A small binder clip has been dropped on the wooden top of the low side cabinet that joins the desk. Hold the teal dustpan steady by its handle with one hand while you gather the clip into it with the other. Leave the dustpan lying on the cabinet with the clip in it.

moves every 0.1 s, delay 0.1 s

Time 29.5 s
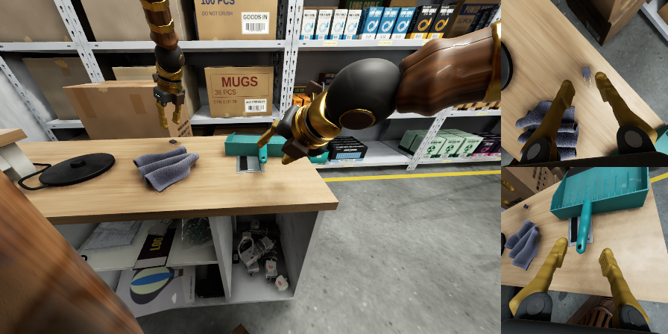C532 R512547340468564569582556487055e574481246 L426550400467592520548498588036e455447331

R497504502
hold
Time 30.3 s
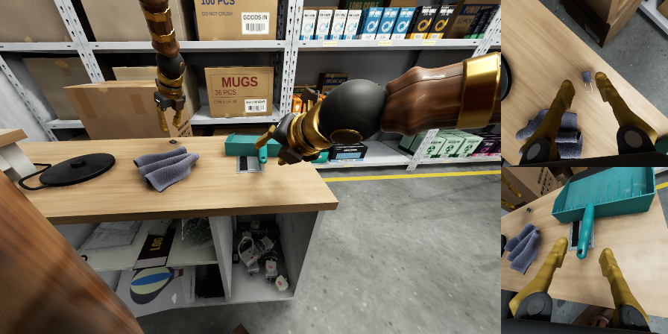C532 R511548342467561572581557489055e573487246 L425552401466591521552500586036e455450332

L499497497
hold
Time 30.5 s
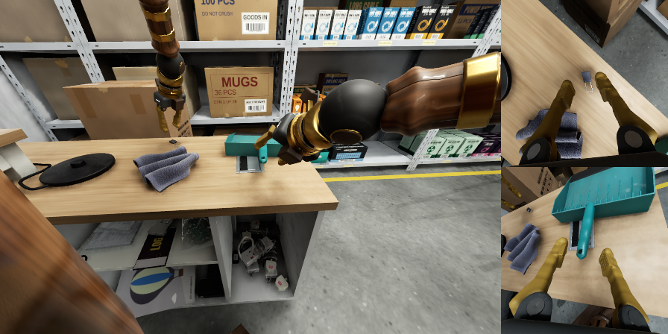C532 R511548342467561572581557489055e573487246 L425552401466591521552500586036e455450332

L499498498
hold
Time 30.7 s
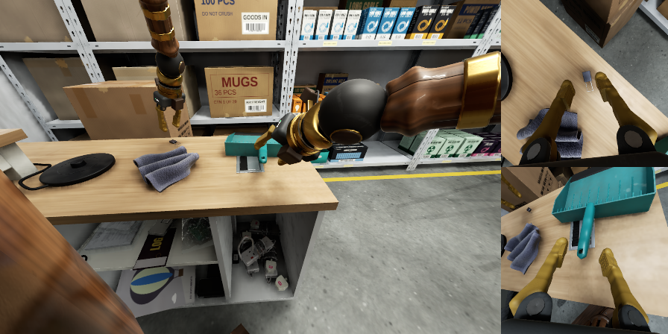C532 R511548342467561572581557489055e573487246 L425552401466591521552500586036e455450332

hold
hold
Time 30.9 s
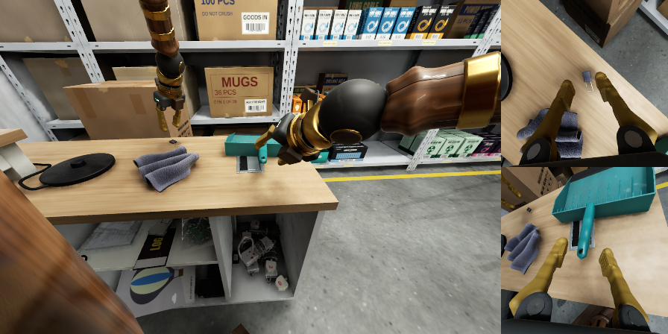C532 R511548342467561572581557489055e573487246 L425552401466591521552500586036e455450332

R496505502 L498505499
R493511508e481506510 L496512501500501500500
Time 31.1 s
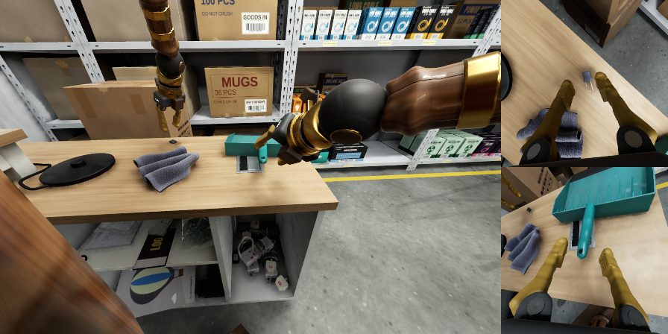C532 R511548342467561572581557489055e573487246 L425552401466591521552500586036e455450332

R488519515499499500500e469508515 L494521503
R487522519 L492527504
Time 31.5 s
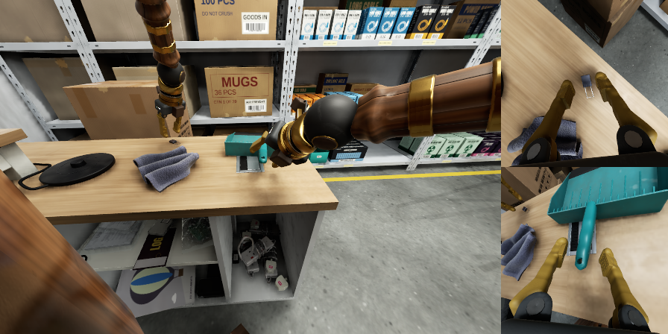C532 R508554348466561571581557490055e566490249 L423559402466592521552500585036e454455334

R494507504 L495518502
L496511501
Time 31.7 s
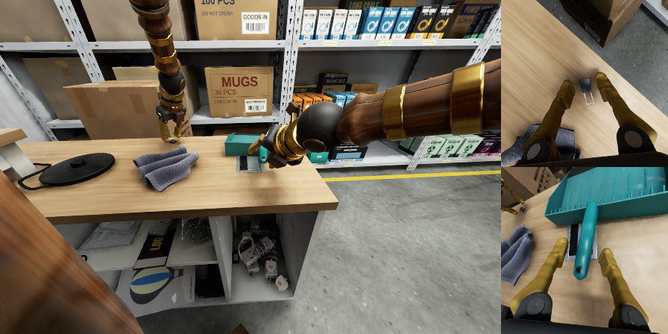C532 R507556351466561571581557490048e561490251 L422564403466592521553500585036e453460335

L498505500
hold
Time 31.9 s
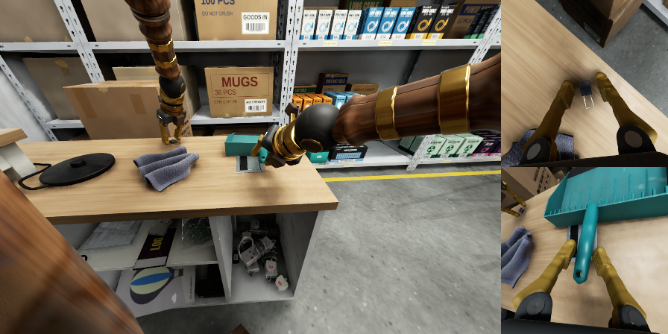C532 R507557352466561572581557490030e559490252 L421566403466592521553500585036e452463335

hold
hold
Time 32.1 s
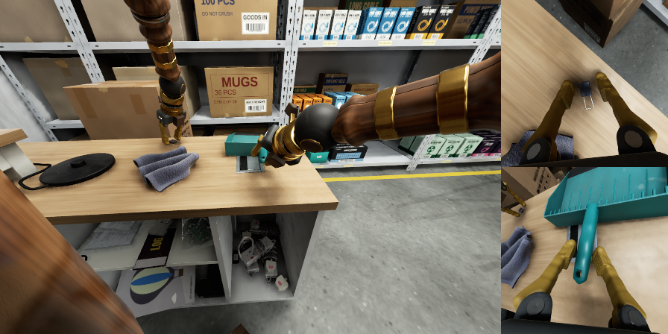C532 R507557352466561572581557490029e559490252 L421566403466591521553500585036e452463336

hold
L499500498500500500490
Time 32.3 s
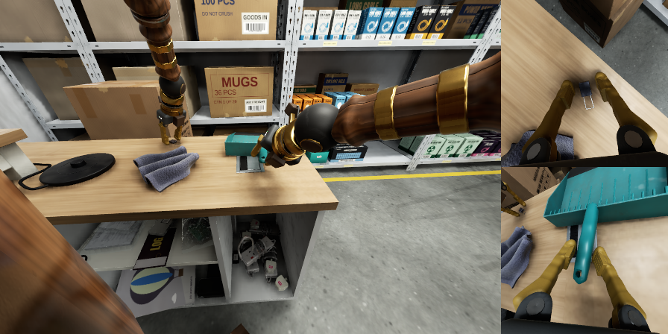C532 R507557352466561572582557490029e559490252 L421566403466591521553500585036e452463336

L499501499500500500490
L499501499500500500490
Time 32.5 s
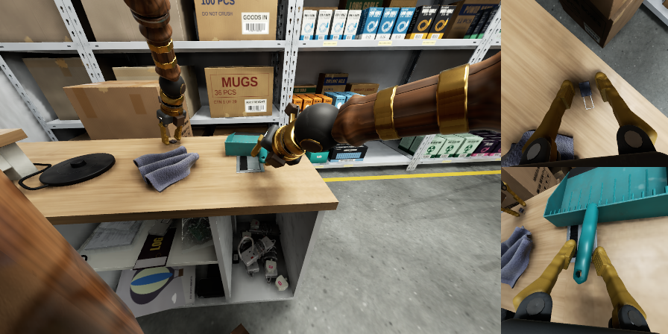C532 R507557352466561572582557490029e559490252 L421566403466592521553500585033e452463336

L499501498500500501490
L499501498500500501490
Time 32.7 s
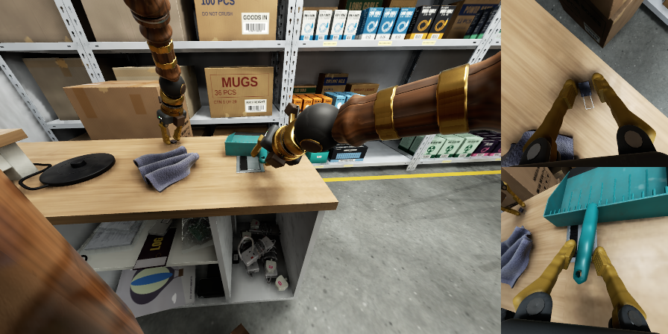C532 R507557352466561572582557490029e559490252 L421566404466592521553500585023e452464336

L498500498500500500494
hold
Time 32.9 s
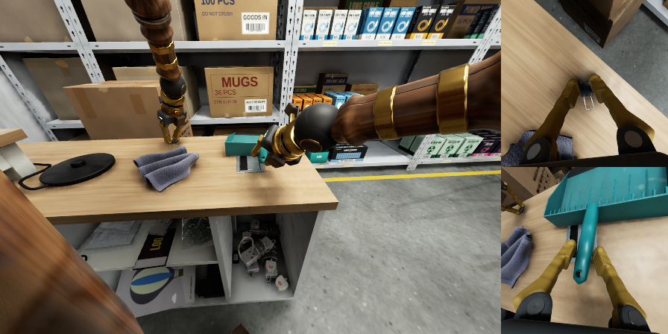C532 R507557352466561572582557490029e559490252 L422566404465591522553500585017e452464336

L498500498500500500493
hold
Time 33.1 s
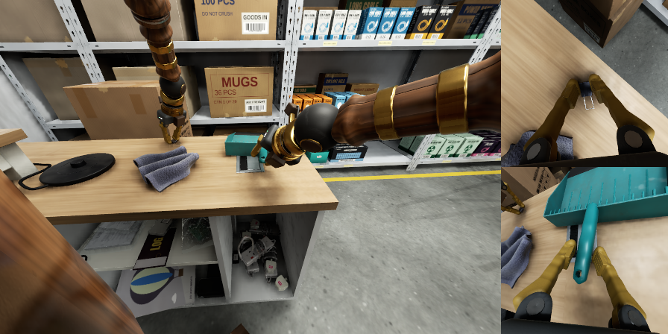C532 R507557352466561572582557490029e559490252 L421566404466591522553500585017e452464336

hold
L499493498
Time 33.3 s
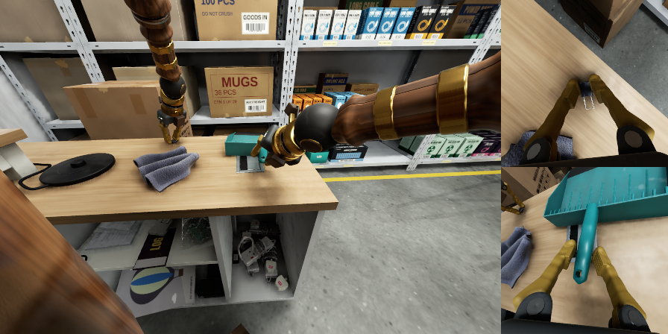C532 R507557352466561572582557490029e559490252 L421566404466591522553500585017e452464336

L501484498
L508468498
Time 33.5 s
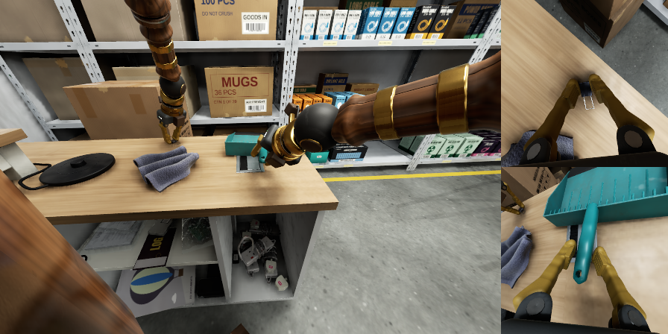C532 R507557352466561572582557490029e559490252 L421566404465591521553500585017e452463336

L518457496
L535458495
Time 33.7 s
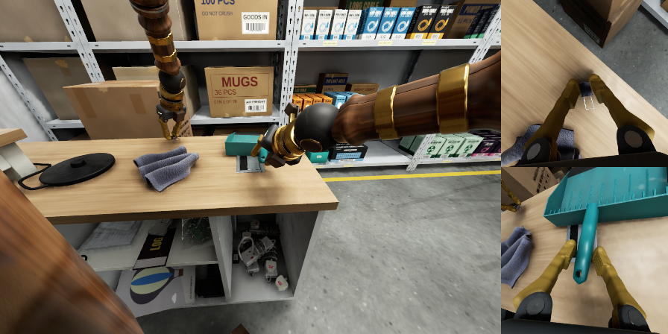C532 R507557352466561572582557490029e559490252 L424558403466591522553500585017e454456334

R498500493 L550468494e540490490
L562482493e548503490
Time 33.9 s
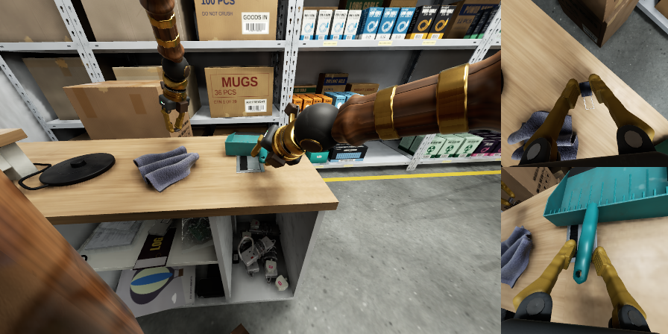C532 R507557352466561572582557490029e559490252 L429553403466591522553500585014e456453333

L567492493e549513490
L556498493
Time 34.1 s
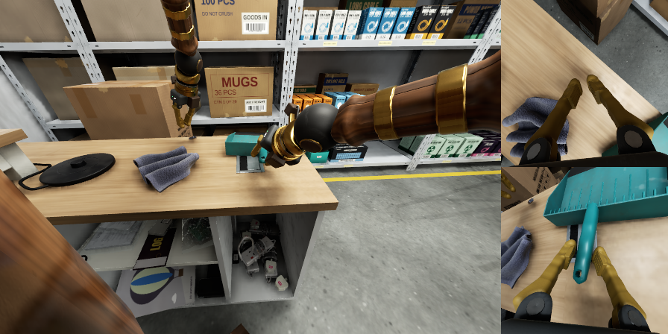C532 R507557352466561572582557490029e559490252 L440550402465591522553500585010e463451331

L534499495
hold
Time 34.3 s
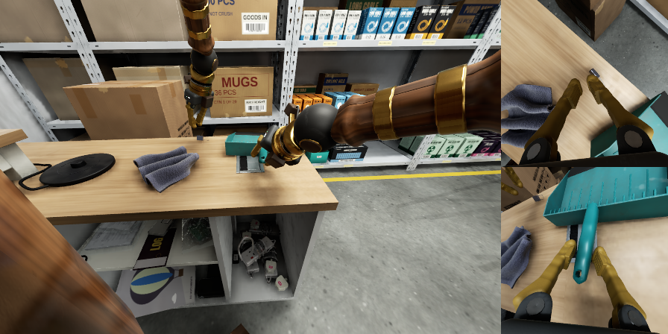C532 R507557352467561572582557490029e559490252 L450550401465591522553500585010e471451328

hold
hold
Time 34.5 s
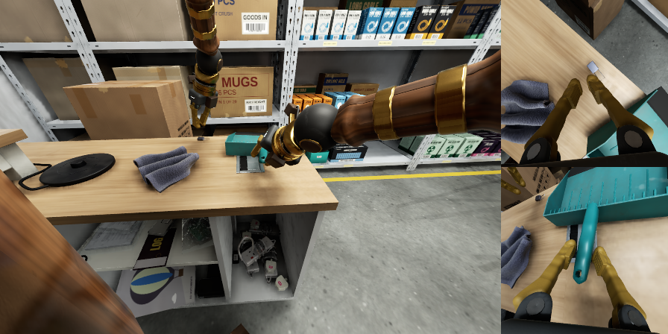C532 R507557352467561572582557490029e559490252 L452550401465591521553500585010e473451328

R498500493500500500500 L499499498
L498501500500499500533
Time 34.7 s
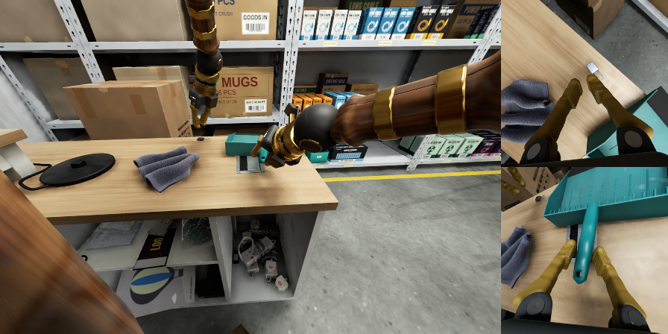C532 R507557352467561572582557490029e559490252 L452550401465591521553500585010e473451328

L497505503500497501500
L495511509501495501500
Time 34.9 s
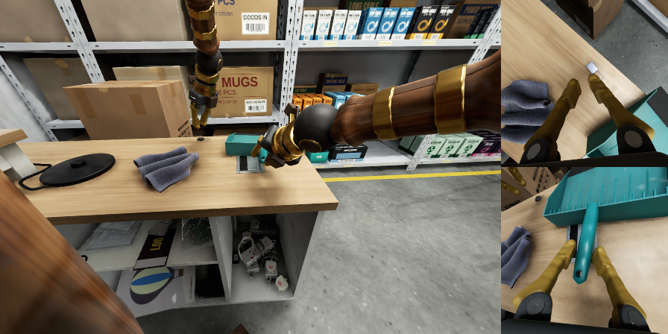C532 R507557352467561572582556490029e559490252 L452551401465591521553500585022e473452328

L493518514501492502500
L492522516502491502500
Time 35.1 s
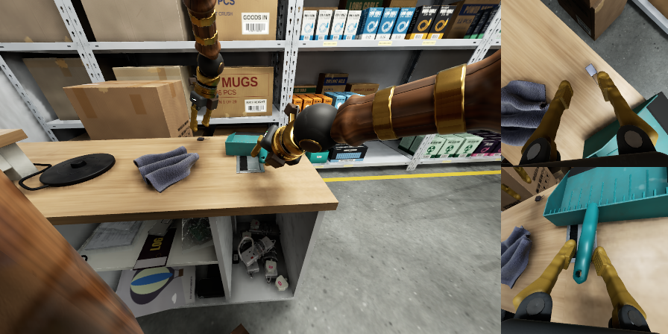C532 R507557352467561572582556490029e558490252 L451553403464591520550501587043e473455329

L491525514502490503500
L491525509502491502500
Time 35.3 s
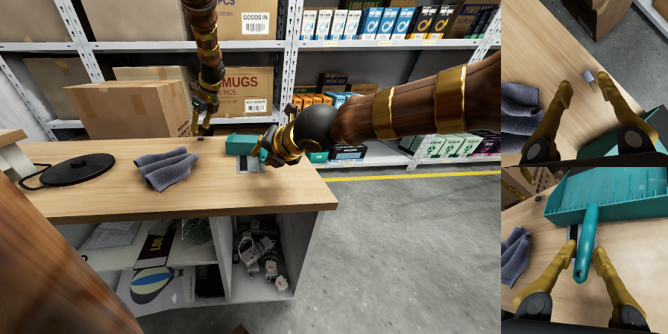C532 R507557352467561572582556490029e559490252 L450557407461590519545501590043e472462331

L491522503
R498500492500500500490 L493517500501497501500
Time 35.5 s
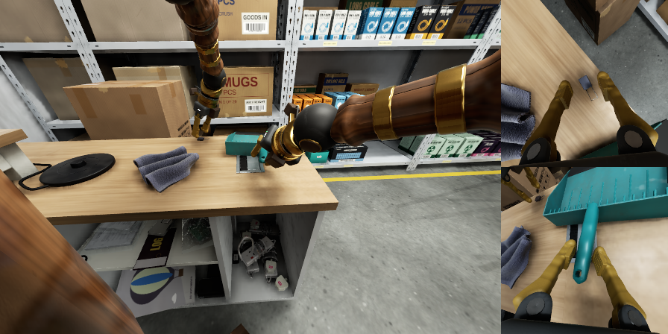C532 R507557352467561572582556490029e558490252 L449562409459589517539501592043e470470332

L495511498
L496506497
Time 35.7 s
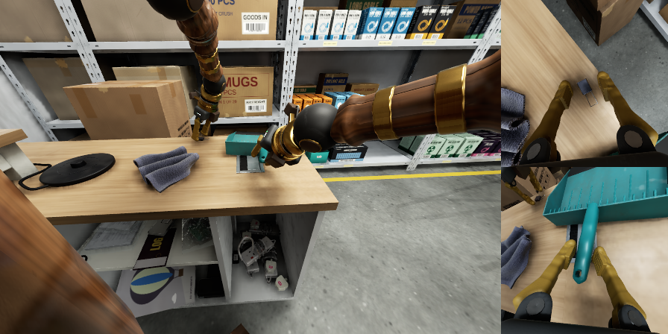C532 R507557352467561572582556490029e559490252 L448565409458589517538501592043e469474333

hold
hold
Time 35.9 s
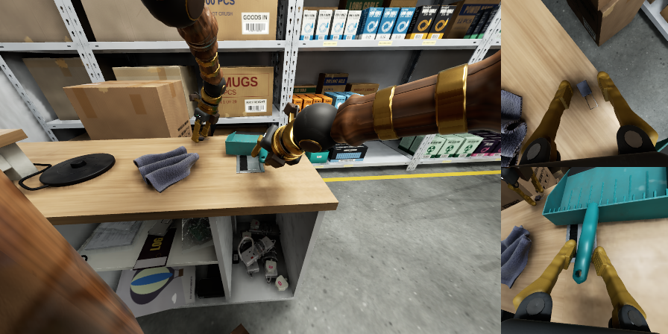C532 R507557352467562572583555490028e559490252 L447566409458589517538500593043e468476333

hold
hold
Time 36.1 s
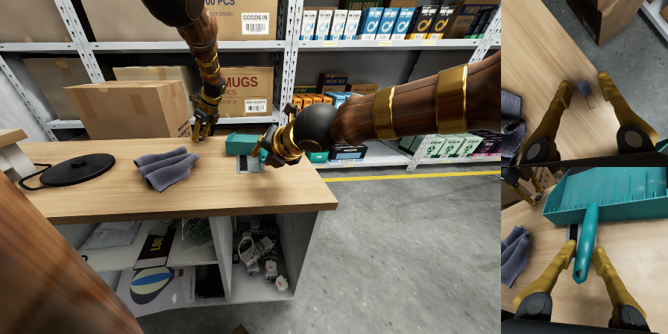C532 R507557352467562572583555490028e559490252 L447566409458589517538500593043e468476333

hold
L498500496500500500490
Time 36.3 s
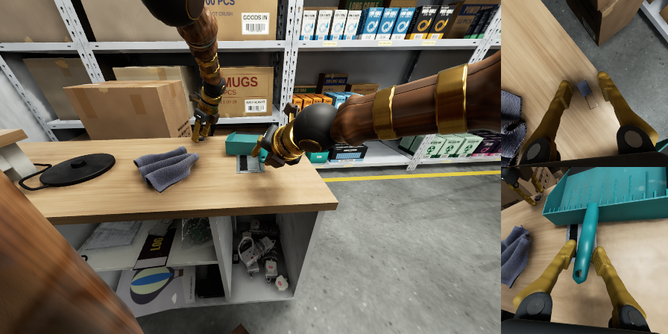C532 R507557352467562572583555490028e559490252 L447566409458589517538500592043e468476333

L498500496500500500490
L498501496500500500490
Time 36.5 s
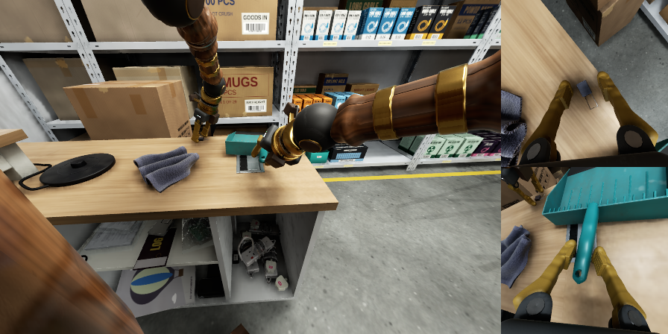C532 R507557352467562572583555490028e559490252 L447566410458589517538500592040e468476333

L498500496500500500478
hold
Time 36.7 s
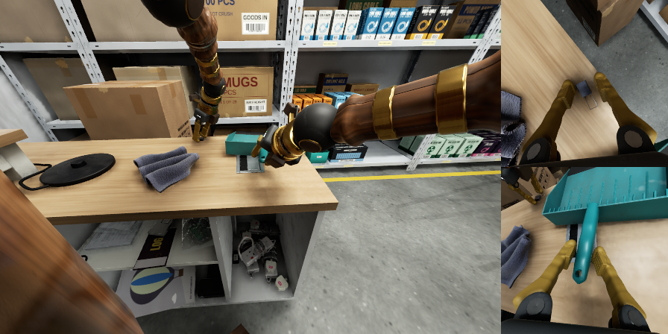C532 R507557352467562572583555490028e559490252 L447566410458589517538500592031e468476333

L498500496
hold
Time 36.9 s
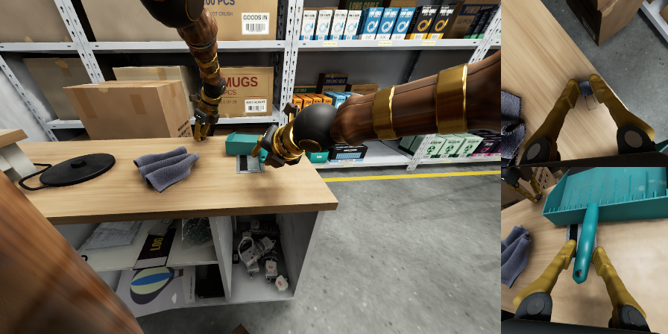C532 R507557352468562572583555490028e559490252 L447566410458589517538500592017e468477333

hold
L498499496500500500493
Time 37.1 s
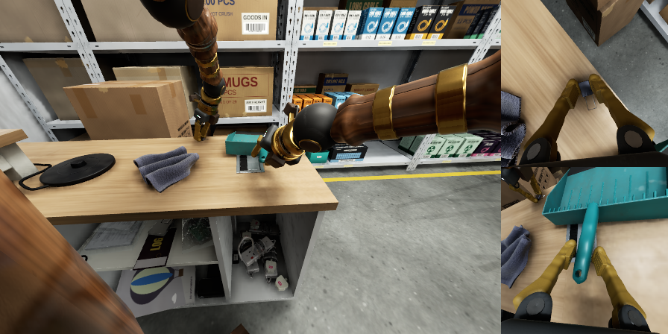C532 R507557352468562572583555490028e559490252 L447566410458589517538500592017e468477333

hold
hold
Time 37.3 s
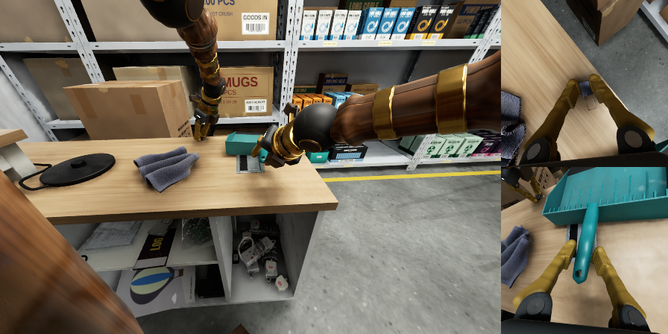C532 R507557352468562572583555490028e559490252 L447566410458589517538500593017e468477333

L499493496500500500504
L500485495
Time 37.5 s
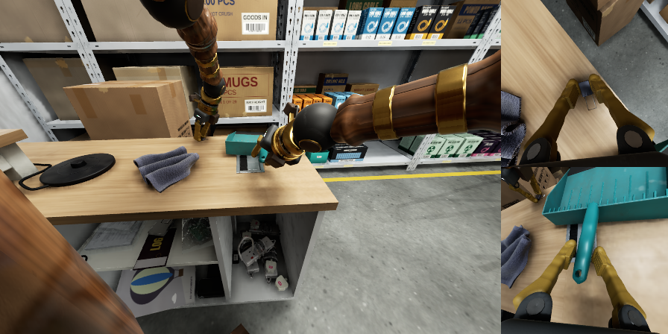C532 R507557352468562572583555490028e559490252 L447566410458589517538500593017e468477333

L505470495500502500500
L511459494500503500500
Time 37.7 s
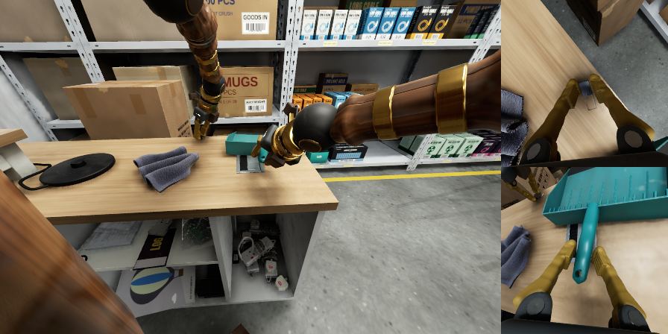C532 R507557352468562572583555490028e559490252 L447564409458589517538500593017e469475333

L523456492500504500500
L536462488500504500500
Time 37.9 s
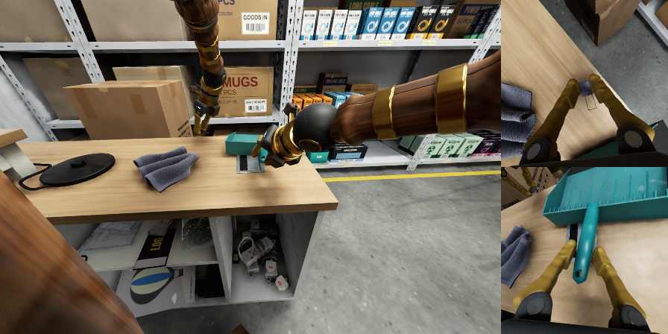C532 R507557352467562572583555490028e559490252 L451555409459589518541500591017e472465331

L548475485500505500500
L555486484500505501500
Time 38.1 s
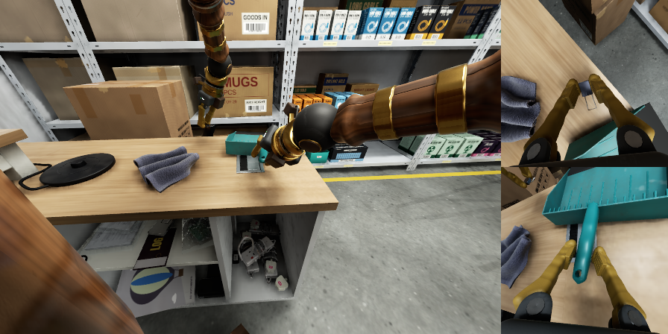C532 R507557352467562572583555490028e559490252 L456551407459589519542500591017e474462330

L558495483500505500500
L559499483500505500500
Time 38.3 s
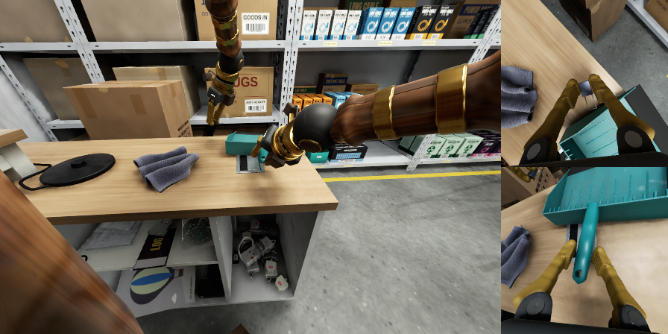C532 R507557352468562572583555490028e559490252 L466549405459589521545500589017e479459327

L559502482500505500500
L557507483500505500500
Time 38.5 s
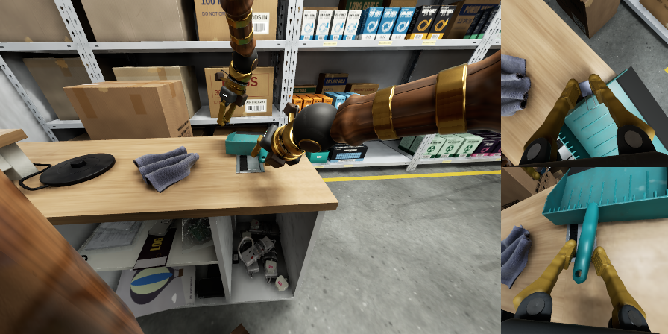C532 R507557352468562572583555490028e559490252 L476549402460589522548500588017e484459324

L549517485500504500500
L538528486500504499500
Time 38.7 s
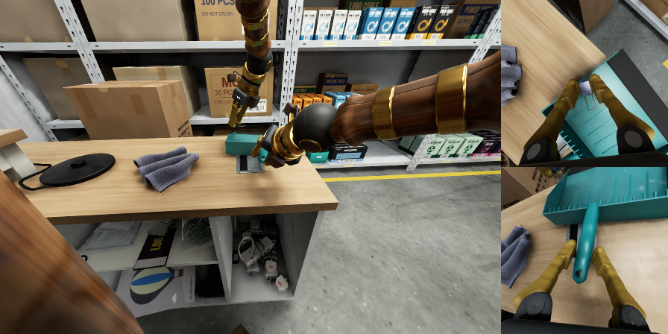C532 R507557352467562572583555490028e559490252 L486550400460589523550500586017e489461322

L524533490500503499500
L513531492500503499500
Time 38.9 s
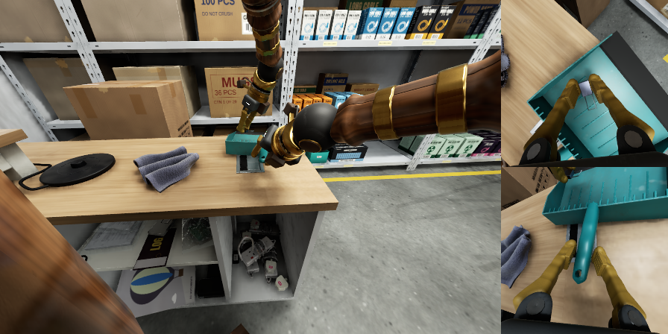C532 R507557352468562572583555490028e559490252 L494557398461589524552500585017e493468320

L505524495
L501516495
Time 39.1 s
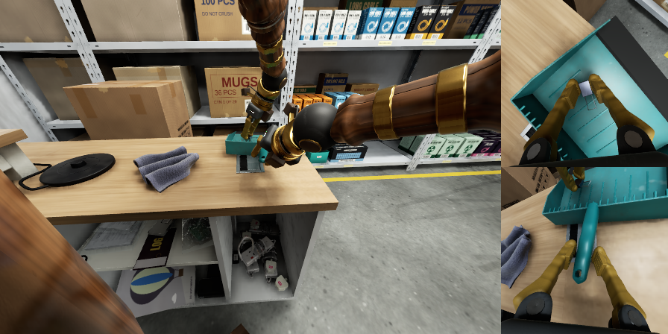C532 R507557352468562572583555490028e559490252 L495561398461589524553500585017e493471321

hold
hold
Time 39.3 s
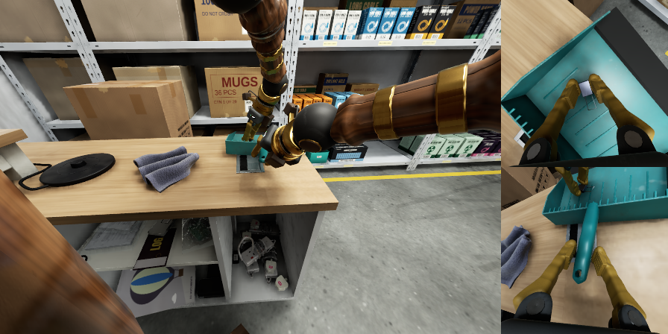C532 R507557352468562572583555490028e559490252 L496564398462589524554500584017e492474321

hold
L498499496500500500519
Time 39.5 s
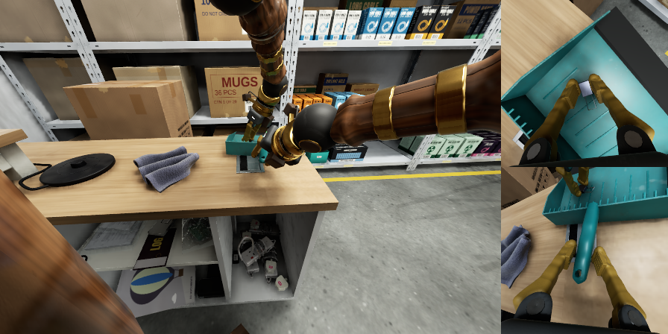C532 R507557352468562572583555490028e559490252 L496564398462589524554500584017e492475321

hold
L497499496
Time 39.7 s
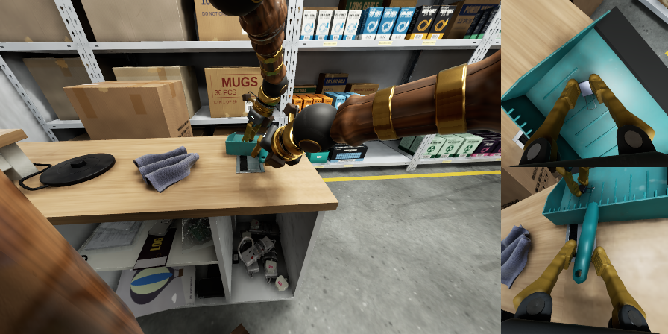C532 R507557352468562572583555490028e559490252 L496564398462589524554500584022e492475321

hold
R498500494500500502527
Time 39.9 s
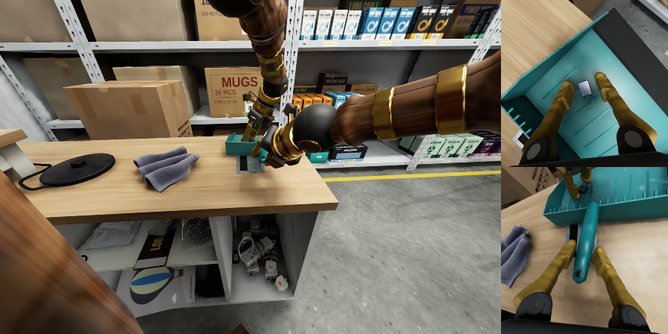C532 R507557352467562572583555490028e559490252 L496564398462589524554500584036e492475321

L497495495
L498490495500500500540
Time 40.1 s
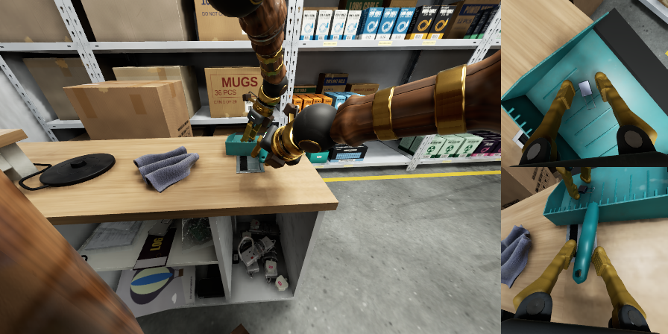C532 R507557352467561572582556490033e559490252 L496564398461589524554500584036e492475321

L500479496500500500540
L500470496500500500540
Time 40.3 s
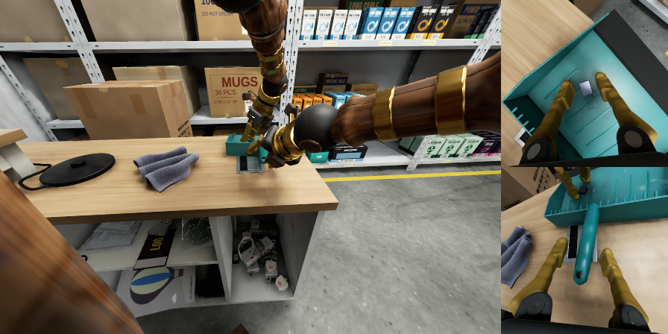C532 R507557352467561572582556490055e559490252 L496563398461589524554500584040e492474321

L500462496500500500540e501492497
R498500492 L501456496501500500533
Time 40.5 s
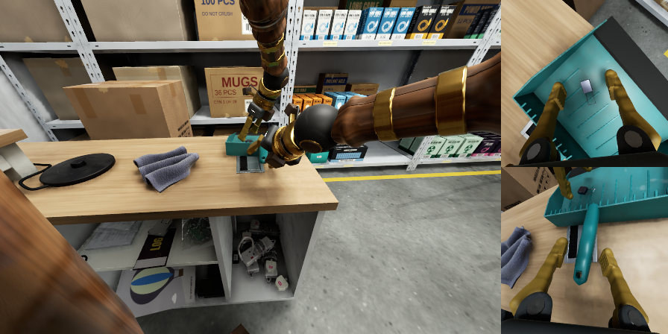C532 R507557352466561572582557490055e559491252 L496558398461589524554501584077e493471320

R499498489 L502456496
R501493486499500500540 L501459496500500500500
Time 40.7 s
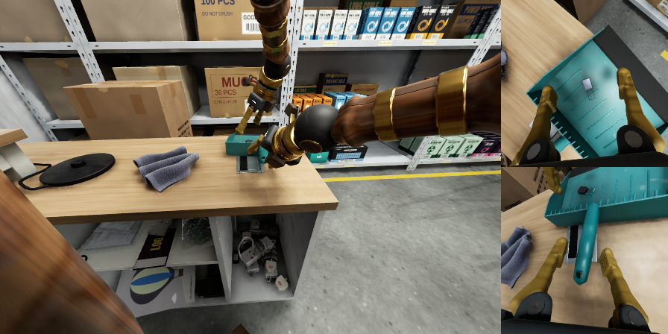C532 R507557352466561572582557490055e559491252 L497550397462589524554500584099e494465319

R505484481499500499540 L500468496
R508473476500501499540 L499477496
